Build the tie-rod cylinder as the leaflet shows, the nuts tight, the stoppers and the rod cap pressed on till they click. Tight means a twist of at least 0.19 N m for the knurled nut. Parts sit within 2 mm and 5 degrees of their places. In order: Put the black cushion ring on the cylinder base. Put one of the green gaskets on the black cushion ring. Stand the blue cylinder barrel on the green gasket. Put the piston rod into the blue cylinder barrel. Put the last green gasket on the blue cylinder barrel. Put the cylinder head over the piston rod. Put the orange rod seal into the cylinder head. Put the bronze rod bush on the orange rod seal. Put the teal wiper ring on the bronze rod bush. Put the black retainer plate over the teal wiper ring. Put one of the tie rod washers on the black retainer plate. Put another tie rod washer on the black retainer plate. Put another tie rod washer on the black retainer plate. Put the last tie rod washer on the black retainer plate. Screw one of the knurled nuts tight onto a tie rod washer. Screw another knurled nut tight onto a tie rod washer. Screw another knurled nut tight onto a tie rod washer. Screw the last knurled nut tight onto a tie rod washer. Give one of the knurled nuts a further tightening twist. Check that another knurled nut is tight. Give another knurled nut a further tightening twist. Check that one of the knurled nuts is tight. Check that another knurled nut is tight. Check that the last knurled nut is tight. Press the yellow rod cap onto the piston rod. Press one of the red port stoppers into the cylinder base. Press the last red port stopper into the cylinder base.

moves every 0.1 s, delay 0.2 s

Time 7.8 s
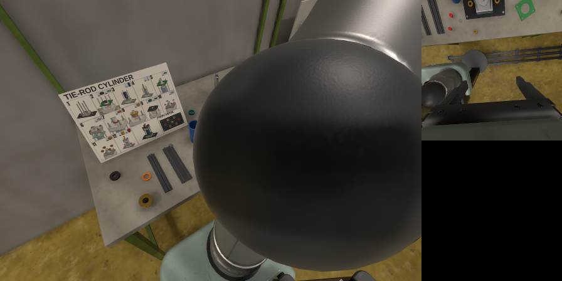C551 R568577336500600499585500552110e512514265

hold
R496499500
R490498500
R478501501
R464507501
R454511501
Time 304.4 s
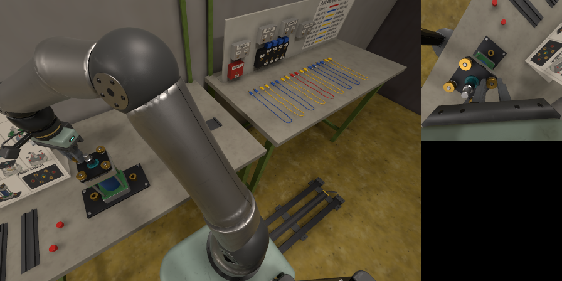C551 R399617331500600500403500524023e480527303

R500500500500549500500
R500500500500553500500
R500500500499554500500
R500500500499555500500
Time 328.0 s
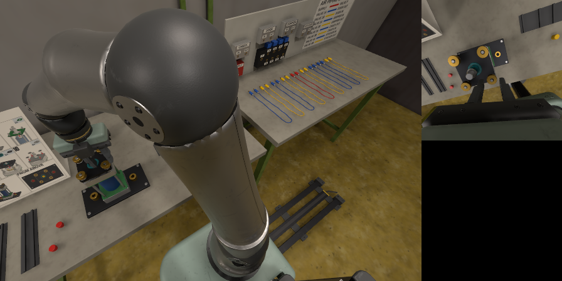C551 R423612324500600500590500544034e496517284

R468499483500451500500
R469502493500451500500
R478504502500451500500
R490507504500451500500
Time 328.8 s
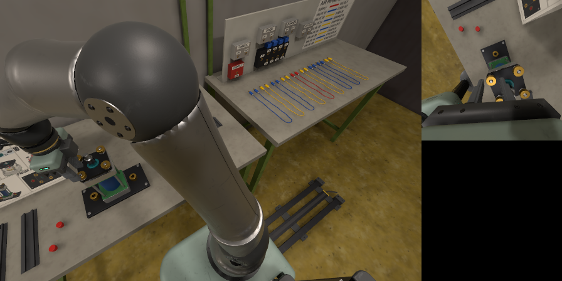C551 R408613316500600500464500593034e487520288

R501505500500501500466
R500503500
hold
hold
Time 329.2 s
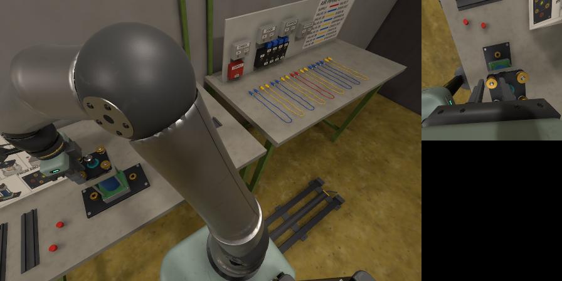C551 R408617316500600500456500590024e486521288

R500501500500504500500
R500501500500524500500
R500501500500545500500e497500492
R500501500500555500500
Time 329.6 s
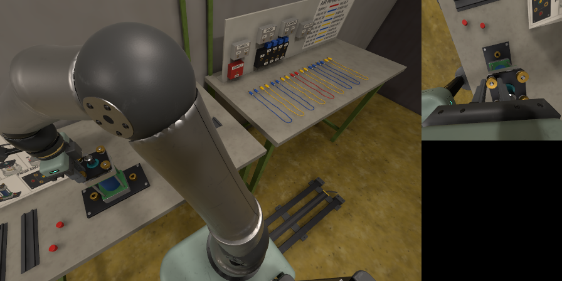C551 R408617316500600500462500593023e486521288

R499501500500557500500
R500501501499557500500
R500501501499557500500
R500501500500556500500
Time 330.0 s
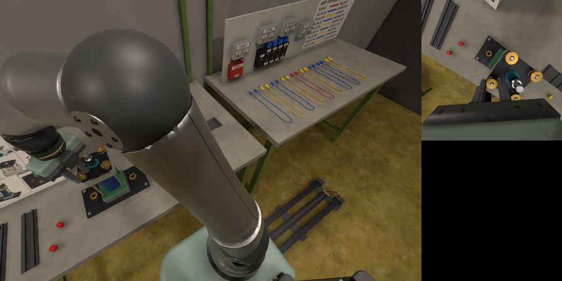C551 R408617316500600500541500591024e485521285

R500501500500553500500
R500500500500533500500
R500500501500513500515
R500500500500503500510
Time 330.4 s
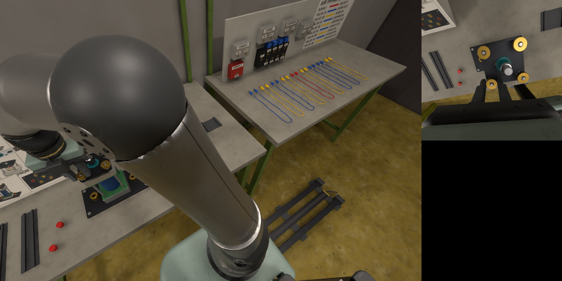C551 R408617316500600500593500537024e484521283

hold
hold
R500499500500497500500
R500494500500485500500
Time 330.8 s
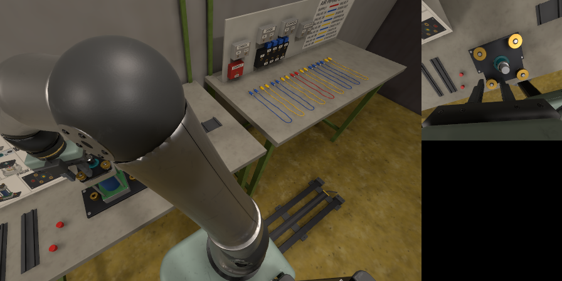C551 R408617316500600500595500531034e484521283

R500489500500472500500
R499487500500465500500
R496488501500464500500
R486491504500465500500
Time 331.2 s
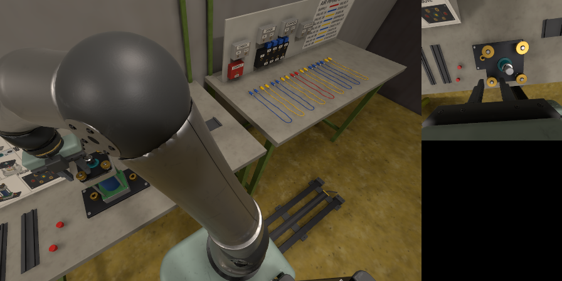C551 R408614316500600500582500557034e485520283

R477494509500465500500
R477498522500465500500e478511511
R483500532501464500500
R493502530501464500500
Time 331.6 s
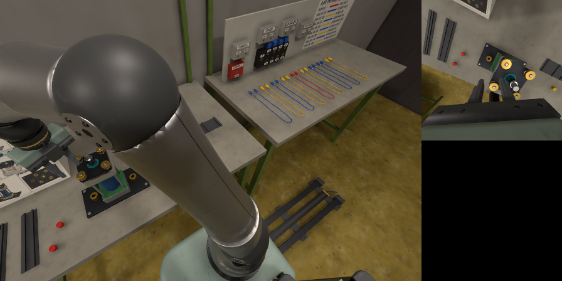C551 R401610319500600500540500592034e482522286

R502504522500465500500
R504506511500465501500
R501509503500467501500
R500511499500479500500
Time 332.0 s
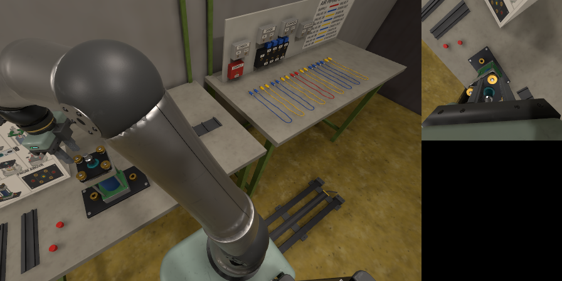C551 R399611331500600500487500599034e477526292

R500511499
R500509499
R500506499500501500466
hold
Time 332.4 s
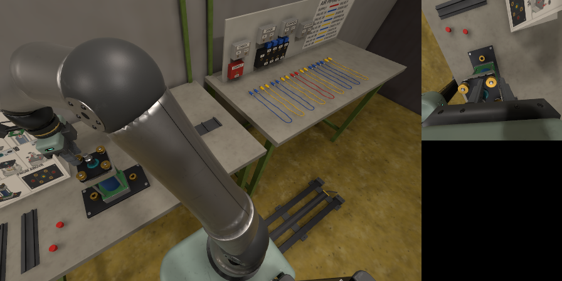C551 R399616331500600500462500593034e477526295

hold
hold
R500501500500504500500
R500501500500523500500
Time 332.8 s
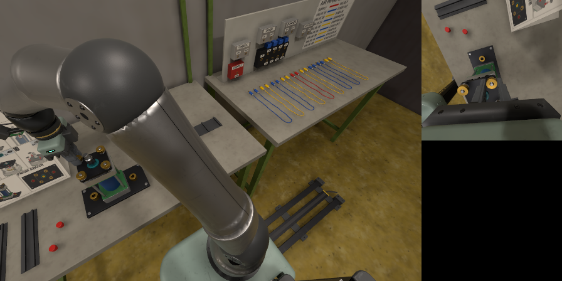C551 R399617330500600500463500593023e476526295

R500501500500544500500
R500501500500555500500
R500500501500557500500
R500500501500556500500
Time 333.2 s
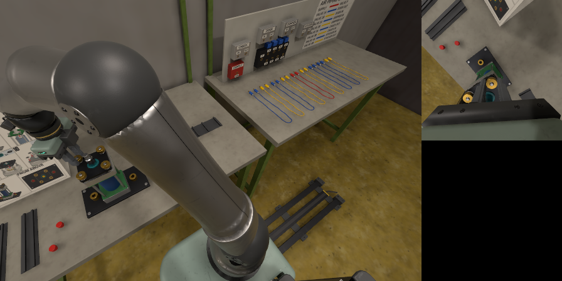C551 R399617330500600500507500600024e476526293

R500500501500557500500
R500500501499557500500e493502488
R500500500499553500500
R500500500500533500500
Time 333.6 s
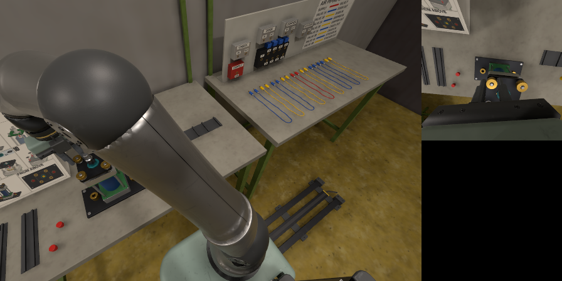C551 R399617330500600500579500561025e474527290

R500500500500512500500
hold
hold
R500500500500501500514
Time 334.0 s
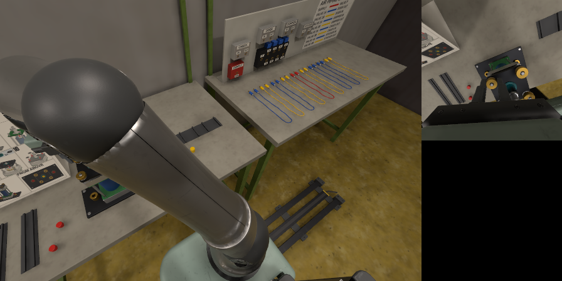C551 R399617330500600500597500526023e472527286

R500500500500501500511
hold
hold
R500497500500494500500
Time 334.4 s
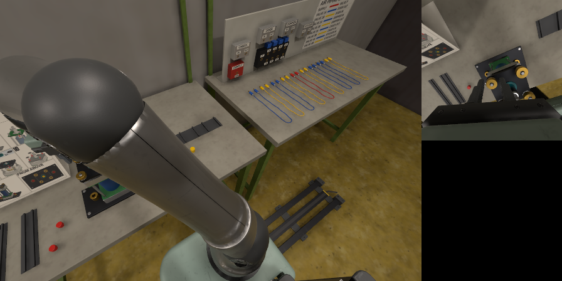C551 R399617330500600500597500525034e472527286

R500492500500484500500
R500488501500477500500
R500487502500475500500
R502489509501475500500
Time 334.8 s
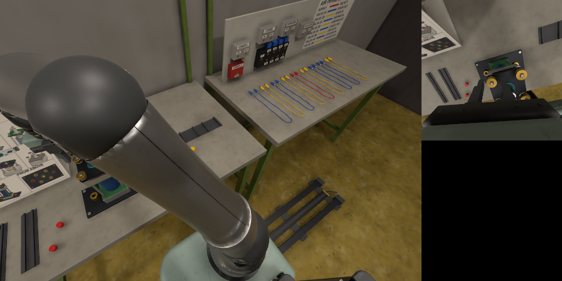C551 R399615331500600500592500540034e473527287

R505493519500475500500
R515496524500475500500
R528499521500475500500
R533500511500475500500
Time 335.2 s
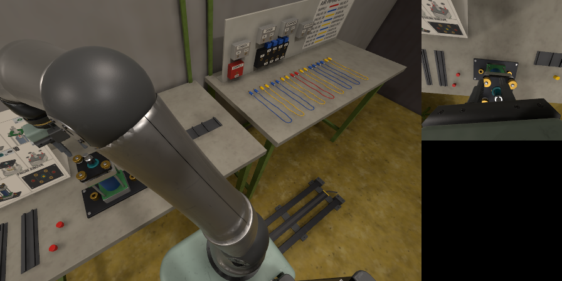C551 R401611336500600500570500571034e475526290

R527502502500475500500
R516505497500475500500
R506508497501475500500
R500511500501481500500
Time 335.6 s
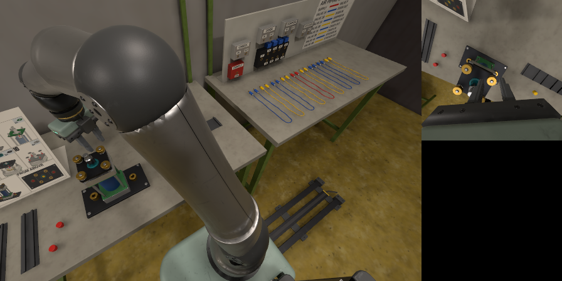C551 R413611340500600500538500592034e483522292

R498511500500491500500
R499510500
R500507500
R500504500500500500466
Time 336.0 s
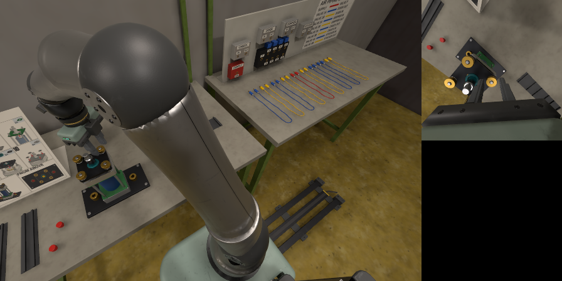C551 R413615340500600500516500599034e484522293

hold
hold
hold
R500501501500512500500
R500501501500534500500
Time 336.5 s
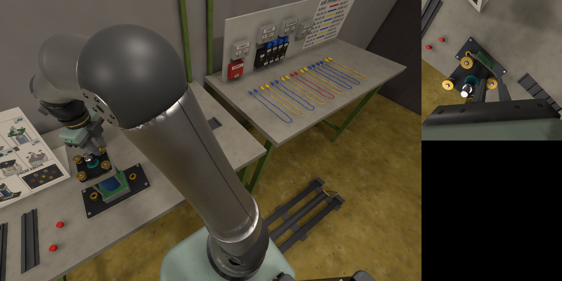C551 R413617340500600500516500599023e483523293

R500501501500551500500
R500501501500556500500
R500500500499543500500
R500500500499521500500
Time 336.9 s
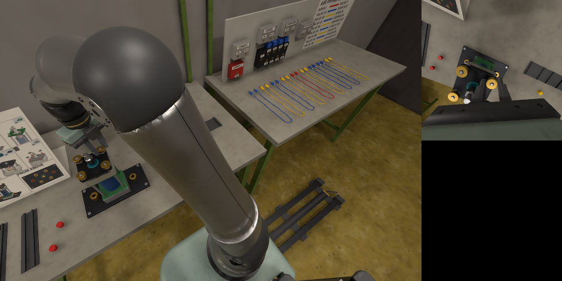C551 R413617340500600500556500583024e482523292

R500500500500506500514
R500500500500501500510
hold
hold
